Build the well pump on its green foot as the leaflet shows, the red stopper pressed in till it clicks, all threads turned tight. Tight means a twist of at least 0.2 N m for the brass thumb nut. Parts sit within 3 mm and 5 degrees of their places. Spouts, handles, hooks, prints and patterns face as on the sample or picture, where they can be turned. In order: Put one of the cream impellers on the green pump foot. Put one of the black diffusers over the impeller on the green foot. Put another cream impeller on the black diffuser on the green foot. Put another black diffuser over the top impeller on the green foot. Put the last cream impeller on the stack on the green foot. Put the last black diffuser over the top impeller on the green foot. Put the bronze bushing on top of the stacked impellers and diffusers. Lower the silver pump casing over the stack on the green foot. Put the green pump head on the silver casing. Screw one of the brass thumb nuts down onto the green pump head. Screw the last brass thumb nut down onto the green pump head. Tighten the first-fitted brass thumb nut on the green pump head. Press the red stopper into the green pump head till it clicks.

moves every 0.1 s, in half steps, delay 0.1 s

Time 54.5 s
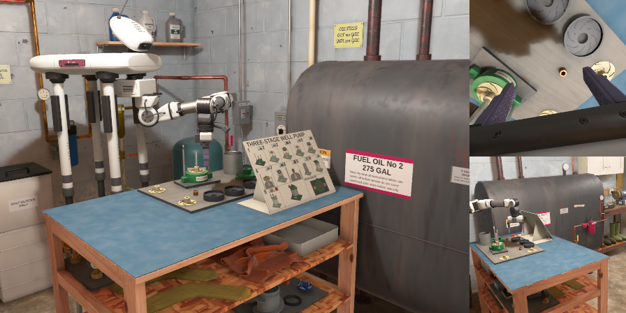C513 R470606676499600502505502400101e482551763

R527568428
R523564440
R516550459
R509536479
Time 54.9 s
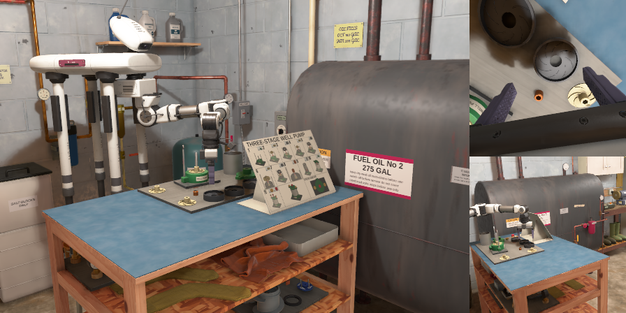C513 R475620662500600501504501400101e479558751

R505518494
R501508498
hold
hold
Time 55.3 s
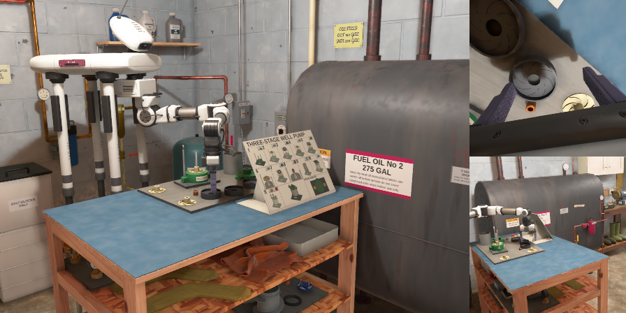C513 R476623660500600501504501400101e479559750

R497500508
R492500517
R489498524
R488498529
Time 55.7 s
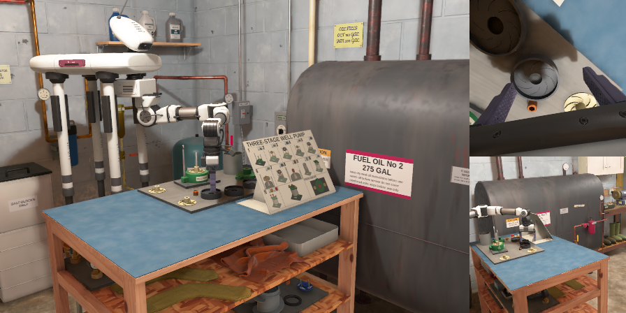C513 R475623663501600501504501400101e480559753

R491500526
R492500517
R496500509
R498500503502502501500
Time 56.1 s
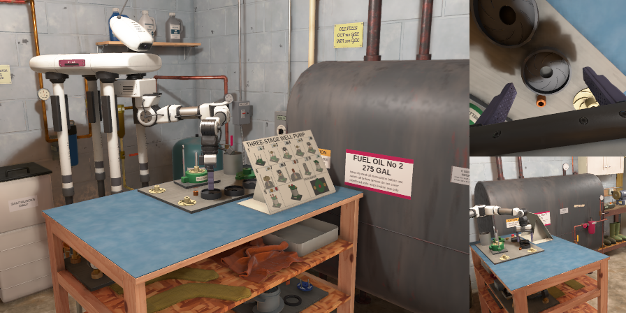C513 R473623667501600501504501400101e481558757

hold
hold
R500512500
R500526500
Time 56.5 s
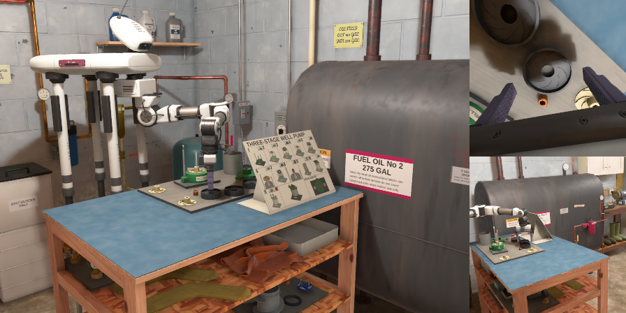C513 R473623667500600501503501400101e481559756

R500536500
R501538498498500499500
R501532498
R500522500
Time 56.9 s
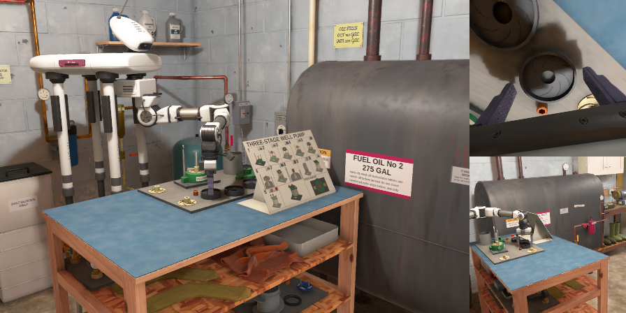C513 R473631667501600501503501400101e481562756

R498510499
hold
R500500500
hold
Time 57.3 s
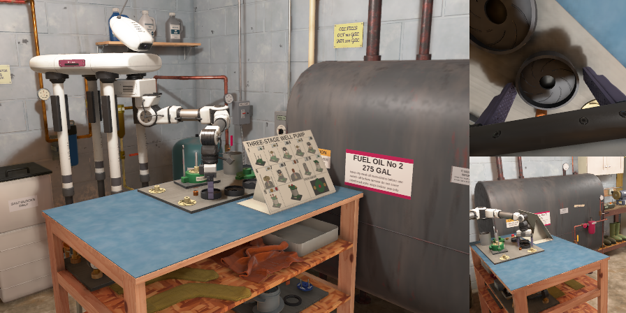C513 R473633667501600501503501400101e481563756

R500500500500500500479
hold
hold
hold
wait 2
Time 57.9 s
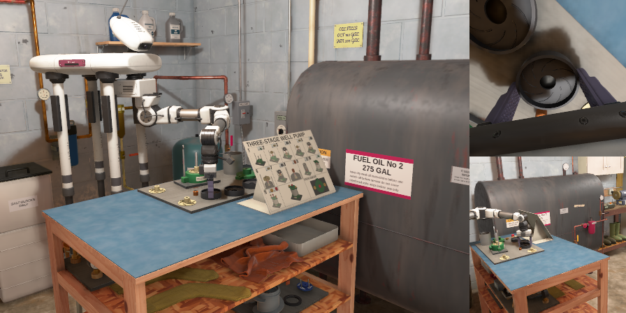C513 R473633667501600501503501400083e481563756

R500498500500500500496
R500488503
R498472506
R495452514e503484512
R493434522e503470522
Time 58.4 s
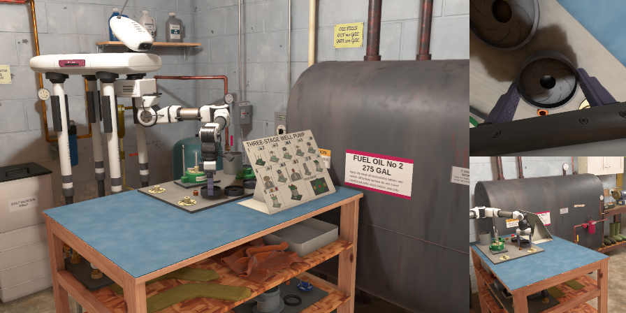C513 R473627669501600501503501400083e482561758

R489420534500502500500e505462534
R483412545e503454542
R480408553502502501500e503452550
R479412557502504501500e500456550
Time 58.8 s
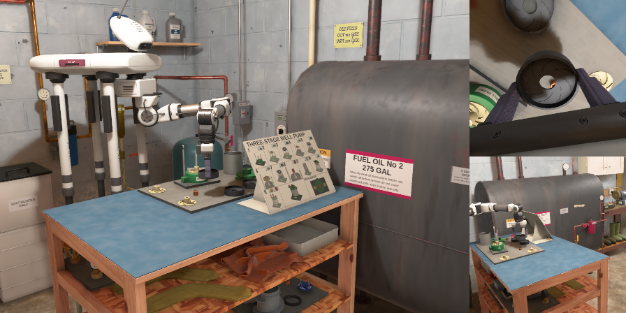C513 R469606679501600501501501400083e483551767

R481412555
R481414555502504501500
R479412557
R478412559500504500500
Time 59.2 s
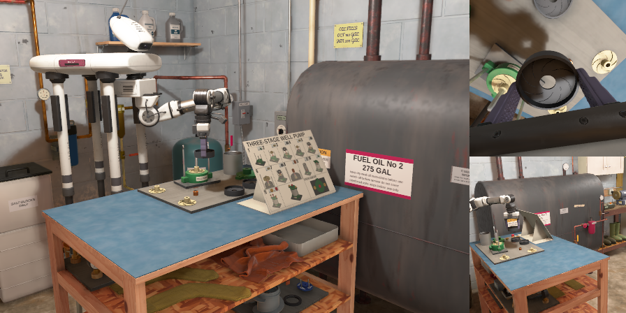C513 R465590690500600501499501400083e482542777

R476418565500504500500
R474428571502504501500
R471450581502504501500
R469476587
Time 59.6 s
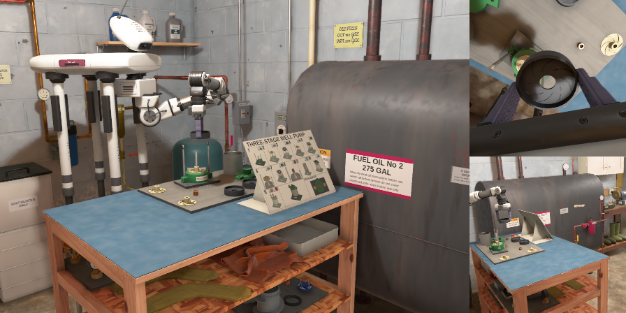C513 R460575705501600501496501400083e479535791

R472522577500502500500
R478562559
R487582533502502501500
R495578514
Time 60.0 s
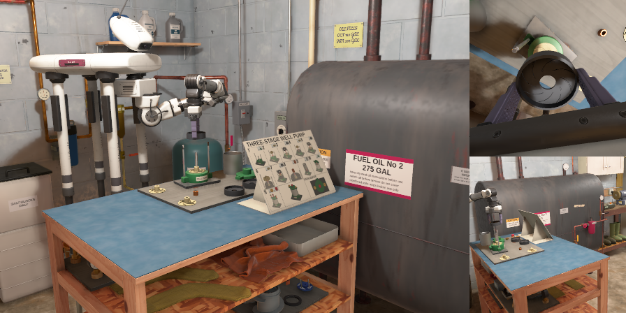C513 R455585718501600501494501400083e478541803

R498560503
R499538502
R498518499
hold
